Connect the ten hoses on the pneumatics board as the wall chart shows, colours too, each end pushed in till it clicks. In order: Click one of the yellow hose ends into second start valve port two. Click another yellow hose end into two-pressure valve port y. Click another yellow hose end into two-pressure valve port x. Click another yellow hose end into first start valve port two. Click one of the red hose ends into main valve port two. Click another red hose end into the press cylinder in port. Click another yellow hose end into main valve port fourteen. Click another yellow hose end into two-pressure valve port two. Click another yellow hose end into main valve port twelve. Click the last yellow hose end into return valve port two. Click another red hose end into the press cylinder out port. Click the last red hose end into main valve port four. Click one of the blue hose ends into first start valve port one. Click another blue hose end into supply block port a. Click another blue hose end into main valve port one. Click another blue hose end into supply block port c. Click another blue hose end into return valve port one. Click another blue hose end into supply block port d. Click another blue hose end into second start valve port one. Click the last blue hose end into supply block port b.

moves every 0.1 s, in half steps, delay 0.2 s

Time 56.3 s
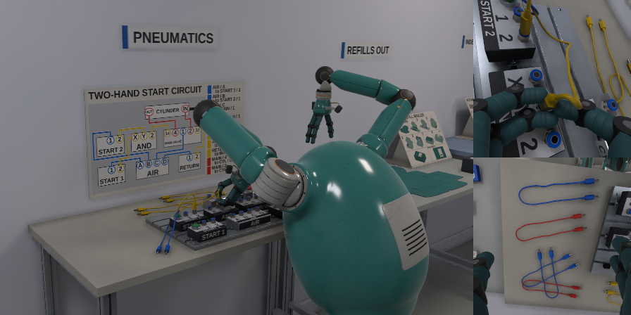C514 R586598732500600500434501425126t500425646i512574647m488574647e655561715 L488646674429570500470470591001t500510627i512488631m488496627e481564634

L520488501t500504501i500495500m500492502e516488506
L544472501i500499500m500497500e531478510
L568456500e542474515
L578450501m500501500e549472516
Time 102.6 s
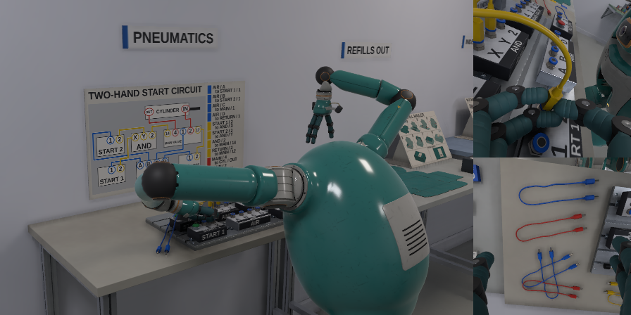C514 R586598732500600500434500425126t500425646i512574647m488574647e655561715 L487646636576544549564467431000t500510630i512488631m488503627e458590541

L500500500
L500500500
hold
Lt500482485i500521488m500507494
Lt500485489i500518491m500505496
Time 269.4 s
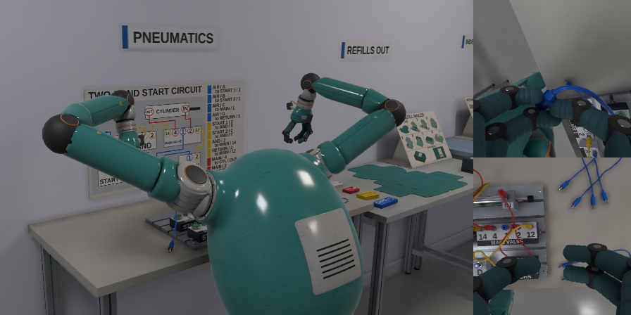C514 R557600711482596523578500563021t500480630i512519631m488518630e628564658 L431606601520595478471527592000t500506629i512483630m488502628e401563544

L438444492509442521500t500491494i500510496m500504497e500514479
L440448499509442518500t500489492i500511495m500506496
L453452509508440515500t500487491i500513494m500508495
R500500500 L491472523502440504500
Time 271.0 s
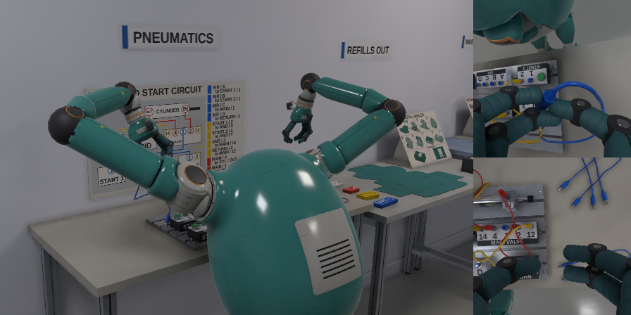C514 R557600711482596523578500563021t500480630i512519631m488518630e628564658 L449600617546588487422533447000t500505629i512483631m488503628e401559552

L563534525462450486500
L563538525459452486500
L564540523458456485500e515480544
L563542522456458486500e535454551
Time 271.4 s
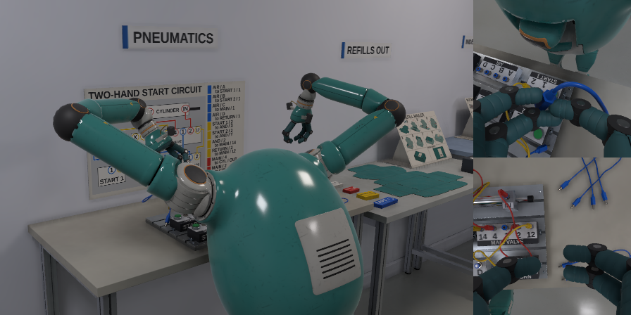C514 R557600711482596523578500563021t500480630i512519631m488518630e628564658 L463607622560578483451520415000t500505629i512483631m488503628e402559560

L560542522455458488500e549442557
L553546521454462489500e551452567
L548550520455464491500e547470571
L543552518460470492500t500484487i500517492m500510493e535488570
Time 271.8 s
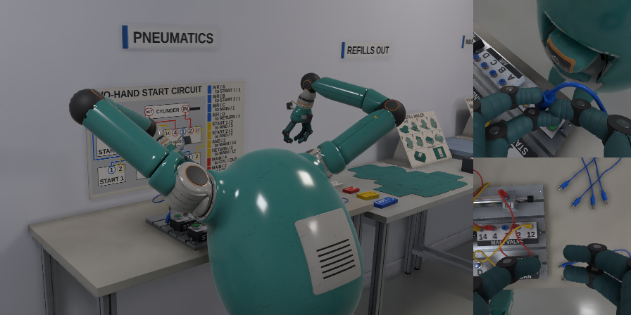C514 R557600711482596523578500563021t500480630i512519631m488518630e628564658 L477616627573565480481491402000t500505629i512483631m488503628e408551572

L535552511465476494500i500518491m500510492e526504565
L525552508478486495500e513516553
L516548506t500487490i500514493m500507495
L507528504500498500500t500490493i500511495m500505497
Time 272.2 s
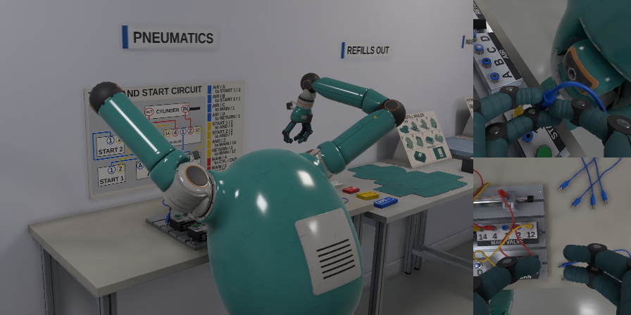C514 R557600711482596523578500563021t500480630i512519631m488518630e628564658 L486628630580555478499463407000t500505629i512483631m488503628e417548588

L503510500t500492494i500510496m500503498
Lt500490492i500511495m500505496
Lt500488491i500513494m500507495
Lt500487490i500514493m500508494
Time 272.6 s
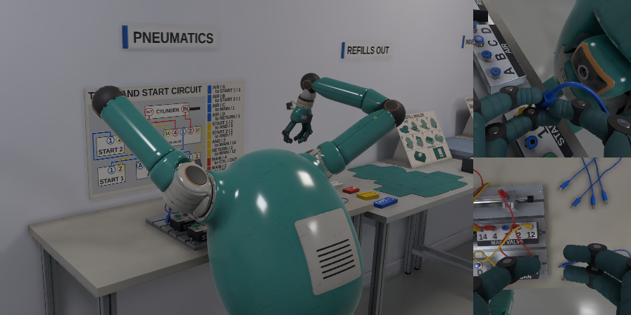C514 R557600711482596523578500563021t500480630i512519631m488518630e628564658 L487633631581554478501462407000t500506629i512483631m488502629e417551593

L497500497
L485504495498500499500
L475510492497500497500
L469516490495498496500t500489492i500512495m500506496
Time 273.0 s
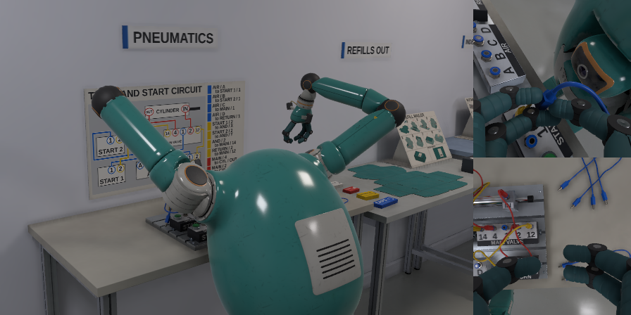C514 R557600711482596523578500563021t500480630i512519631m488518630e628564658 L487633630581554478500463407000t500505629i512483631m488502629e417551592

L471520491t500487490i500514493m500508494
L477522493498500499500t500486488i500515492m500509493
L487520497t500484487i500517491m500511492
L496520499t500482485i500518490m500512491
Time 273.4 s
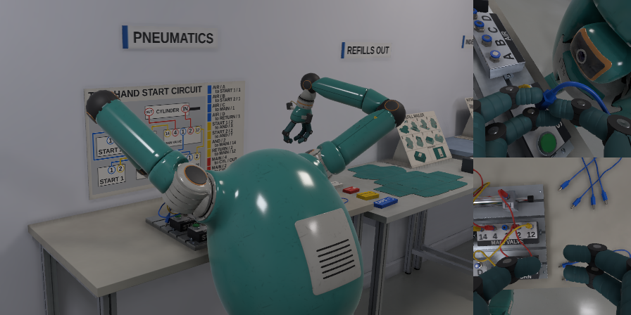C514 R557600711482596523578500563021t500480630i512519631m488518630e628564658 L480636629582552478501461408000t500505629i512483631m488502629e413554591

L500520500t500484486i500517491m500510492
L500516500t500487490i500515493m500507495
L500512500t500490493i500512495m500505497
L500512500t500492494i500510496m500503498
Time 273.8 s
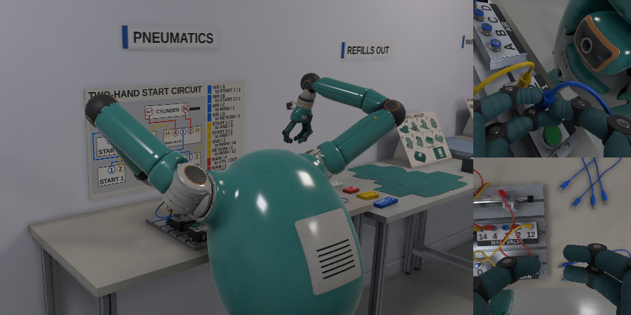C514 R557600711482596523578500563021t500480630i512519631m488518630e628564658 L479640628582552478500460408000t500505629i512483631m488503628e412556592

L500512500
L500512500t500491493i500511495m500505496
L500514500t500489491i500512494m500507495
Lt500487490i500514493m500508494
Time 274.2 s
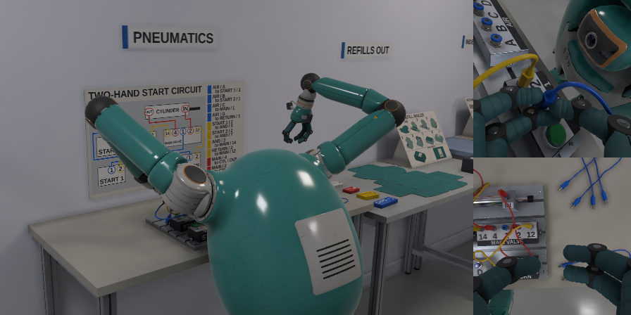C514 R557600711482596523578500563021t500480630i512519631m488518630e628564658 L479643628582552478500460408000t500506630i512483631m488502629e412558594

L498506499t500485488i500515492m500509493
Lt500484487i500517492m500510493
Lt500482485i500518490m500511491
hold
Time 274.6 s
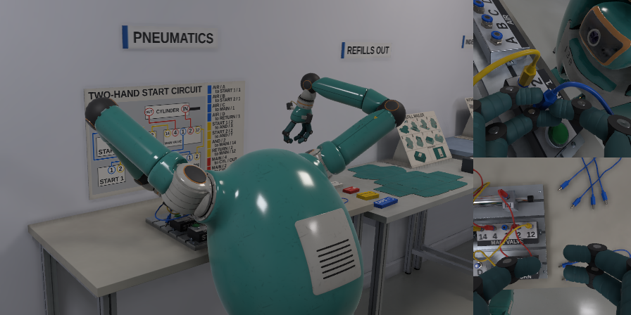C514 R557600711482596523578500563021t500480630i512519631m488518630e628564658 L479644628583552478500460408000t500506629i512483631m488503628e411559594

L500506500
L500510500
L500514500
L498520499
L498522499
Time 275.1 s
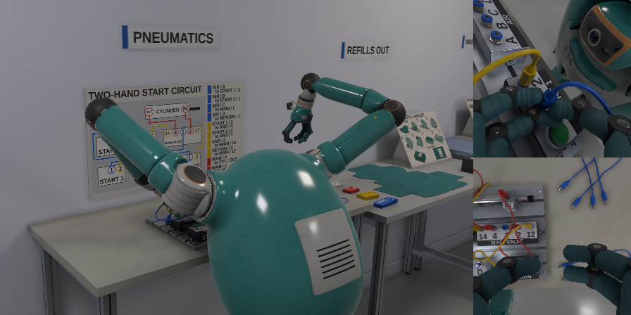C514 R557600711482596523578500563021t500480630i512519631m488518630e628564658 L480644628583552478500461408000t500506629i512483630m488504628e411559594

L498524499
L498516499
hold
hold
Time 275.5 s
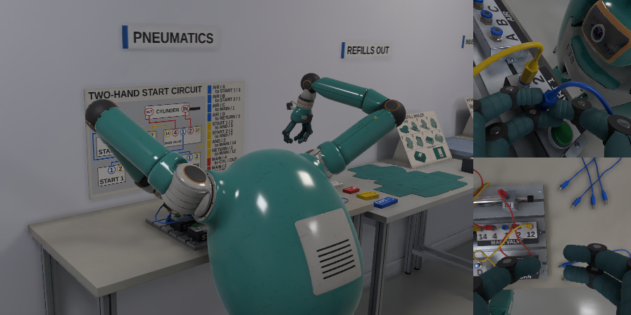C514 R557600711482596523578500563021t500480630i512519631m488518630e628564658 L480646628583552478500461408000t500506629i512484630m488504627e411560595

L498506499
L498498499
L498498499
hold
Lt500484488i500517492m500509494
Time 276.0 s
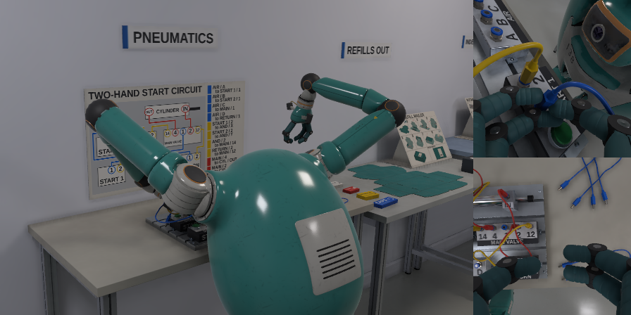C514 R557600711482596523578500563021t500480630i512519631m488518630e628564659 L480646628582552478500461408000t500505629i512483630m488504628e411560595

Lt500483486i500518491m500510493
Lt500484487i500517491m500509493
Lt500491491i500513494m500502496
L498498499t500504499i500505498m500488501
L497496500t500513500i500499499m500485501
L494494500t500514501i500498500m500481503
L490492502t500511501i500498500m500485503
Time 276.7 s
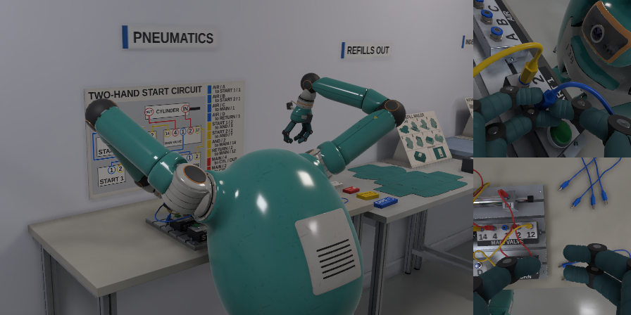C514 R557600711482596523578500563021t500480630i512519631m488518630e628564658 L480645628582552478500460408000t500506629i512483631m488501628e411560595

L483488504
L465476510t500501500
L449466514m500499500
L440462515
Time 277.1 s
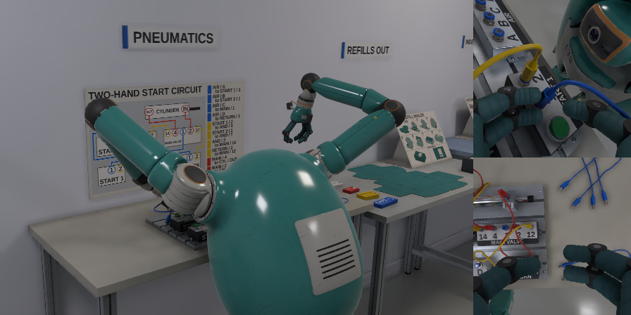C514 R557600711482596523578500563021t500480630i512519631m488518630e628564658 L477644629582552478500460408021t500520629i512481631m488483631e411559594

L444462513503502500500
L462468507516512500500
L480478502527524499500e488502480
L487484497537532497500e480514477
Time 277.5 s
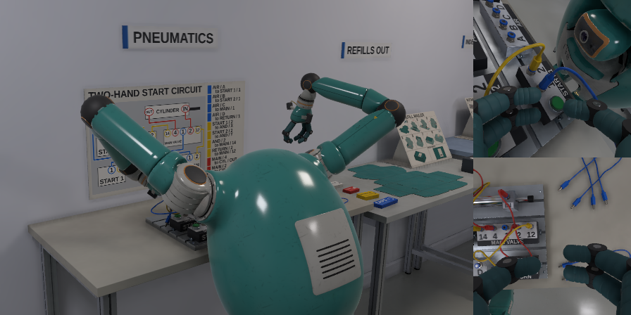C514 R557600711482596523578500563021t500480630i512519631m488518630e628564658 L467637631582552478500461408021t500520629i512481631m488481631e410556588

L487490497542536497500e481514479
L485492495545540496500e487510484
L485492495546542495500e492506488
L485494495546542495500e493504489
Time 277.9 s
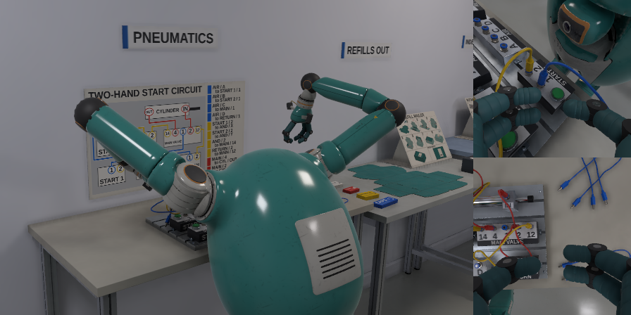C514 R557600711482596523578500563021t500480630i512519631m488518630e628564658 L462632632578557475479486403021t500520629i512481631m488481631e407558584

L484496497545542496500e497500492
L483496496544546495500e497502495
L484496494542546494500e495506493
L484496494541546493500
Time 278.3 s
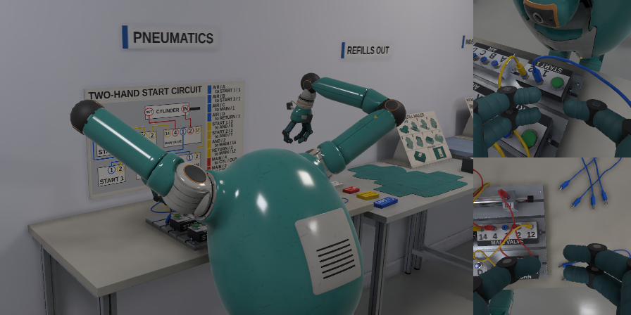C514 R557600711482596523578500563021t500480630i512519631m488518630e628564658 L459631631573563472453516413021t500520629i512481631m488481631e405559581

L484496494541548493500
L483498496541550493500
L483498496538550493500
L483498496536550491500
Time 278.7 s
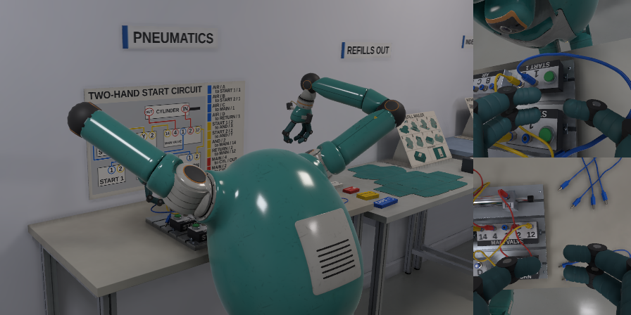C514 R557600711482596523578500563021t500480630i512519631m488518630e628564658 L454630629565570469427545449021t500520629i512481631m488481631e404561580

L484498494535550490500
L484500494535550490500
L484500494533552489500e497504500
L484500494532554490500
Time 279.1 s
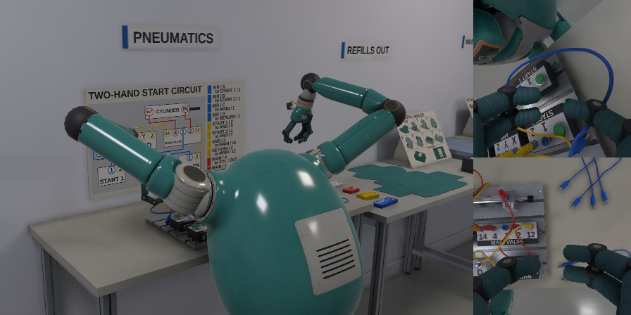C514 R557600711482596523578500563021t500480630i512519631m488518630e628564658 L450629628557575465419558493021t500520629i512481631m488481631e402563579

L485500495530554489500
L484502494529554488500
L483500496529554488500
L483500496528556489500
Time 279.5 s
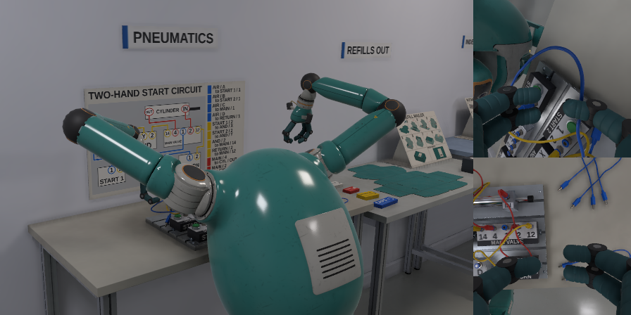C514 R557600711482596523578500563021t500480630i512519631m488518630e628564658 L447630627549579463431561538021t500520629i512481631m488481631e401565578

L484500494526558488500
L484502494524558487500
L484502494523556488500e499504502
L484502494522556487500e500502503
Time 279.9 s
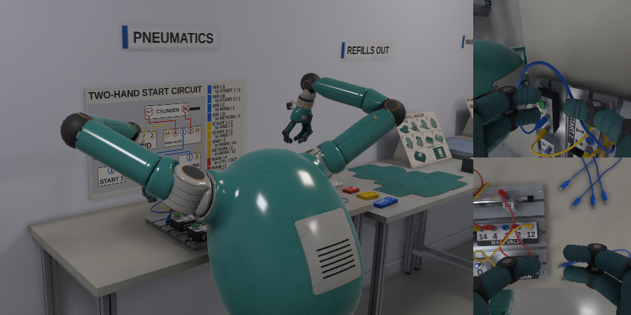C514 R557600711482596523578500563021t500480630i512519631m488518630e628564658 L443630626540583461460555574021t500520629i512481631m488481631e400568578

L485502495519558487500
L483504496519558487500
L483502496517560486500
L484504494516560485500
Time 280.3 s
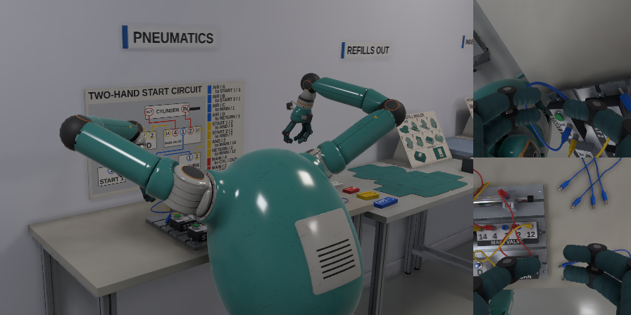C514 R557600711482596523578500563021t500480630i512519631m488518630e628564658 L439630625532585459496545589021t500520629i512481631m488481631e399569578

L485504495516560485500
L484504494513558485500e497508500
L484506494512560486500e499504502
L485506495509560487500e497508503
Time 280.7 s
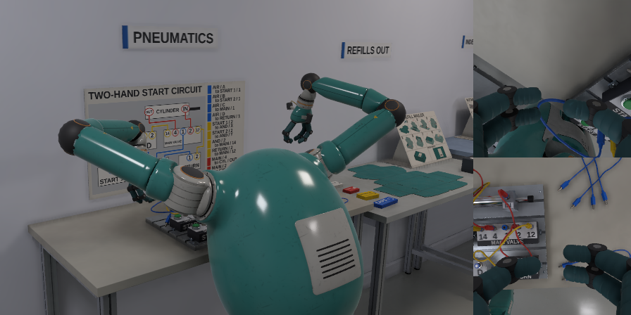C514 R557600711482596523578500563021t500480630i512519631m488518630e628564658 L436631624523588457540531586021t500520629i512481631m488481631e398572578

L487506497507556485500e496512502
L488508495506552487500e497508500
L490508497505544488500
L490512497504532493500
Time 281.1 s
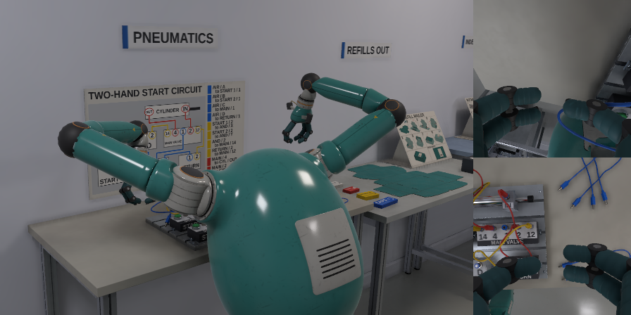C514 R557600711482596523578500563021t500480630i512519631m488518630e628564658 L432632623512589456580517558021t500520629i512481631m488481631e397574579

L490518497501520496500
hold
L498504499501502498500
L500500500
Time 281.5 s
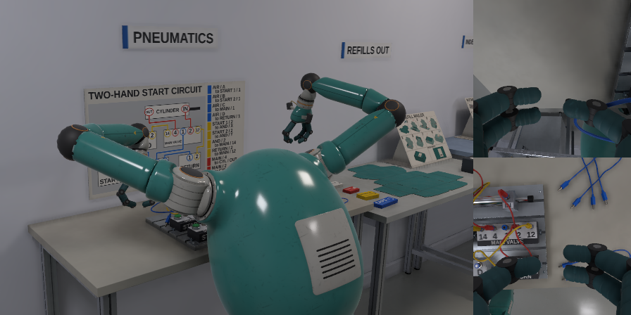C514 R557600711482596523578500563021t500480630i512519631m488518630e628564658 L429635622507590456593511536021t500520629i512481631m488481631e397576579

L500500500500500500500
hold
hold
hold
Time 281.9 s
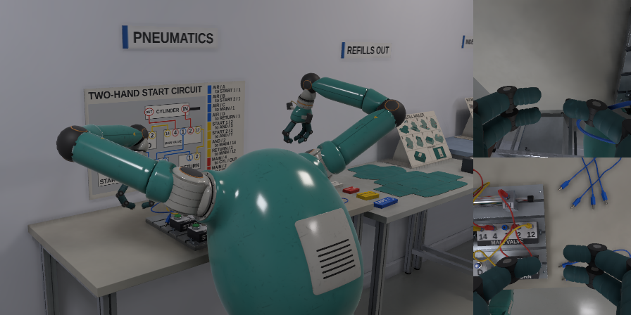C514 R557600711482596523578500563021t500480630i512519631m488518630e628564658 L429636622507590456593510535021t500520629i512481631m488481631e396576579

L517484501503506497500
L534470503505514497500
L554464504510522495500
L567464505511530491500
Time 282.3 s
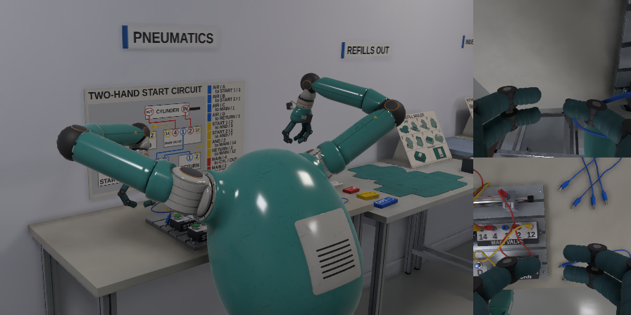C514 R557600711482596523578500563021t500480630i512519631m488518630e628564658 L431633622507590457594509532021t500519629i512481631m488481631e397576579

L580466505512538489500
L587468506513540490500e524472536
L593468505515542492500e530468542
L594468507513542490500e532472546
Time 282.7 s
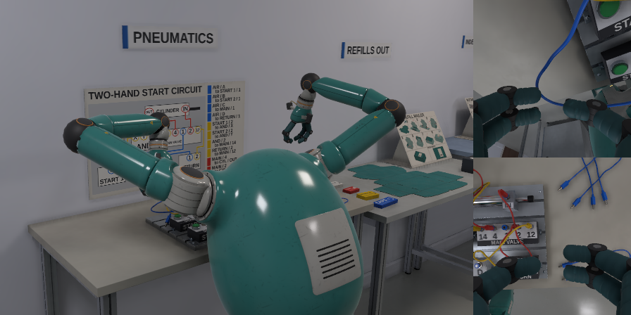C514 R557600711482596523578500563021t500480630i512519631m488518630e628564658 L447626623502593464600501509021t500519629i512481631m488481631e399572583

L593470505512542492500e538474551
L591472507512542492500
L591474507511544493500
L593474505511544496500
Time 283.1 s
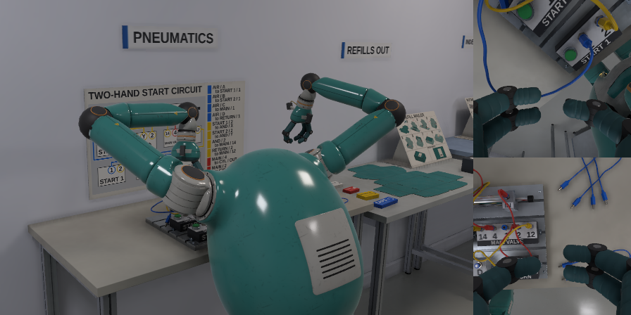C514 R557600711482596523578500563021t500480630i512519631m488518630e628564659 L464620624498596472598497481021t500519629i512481631m488481631e407565593

L587476506511540496500
L580478505508534497500e559472542
L564482505505524497500
L550488503504514498500
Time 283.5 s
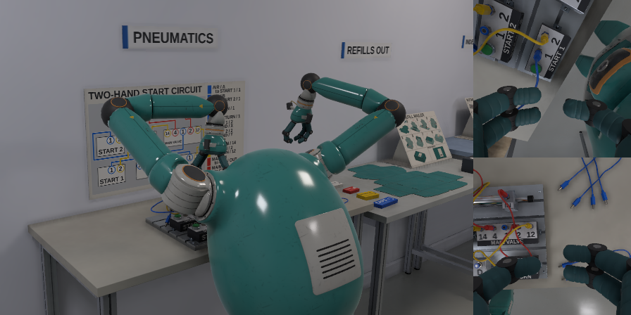C514 R557600711482596523578500563021t500480630i512519631m488518630e628564659 L486614626493598483585497447021t500519629i512481631m488481631e419560606

L527494502
L510498501
hold
hold
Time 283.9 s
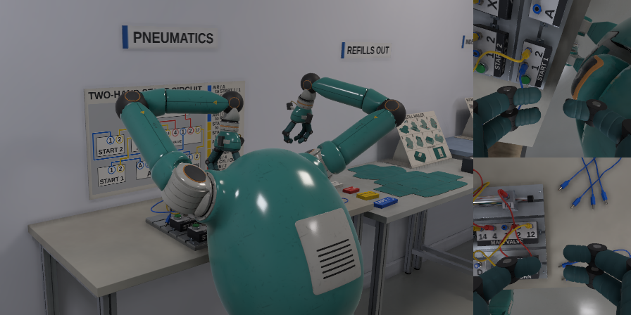C514 R557600711482596523578500563021t500480630i512519631m488518630e628564658 L495612626492599486580498440021t500519629i512481631m488481631e428556611

L476500506501496498500
L451502514503492500500
L429504518506488500500
L417504521508486499500
L410504523510484498500e437518438
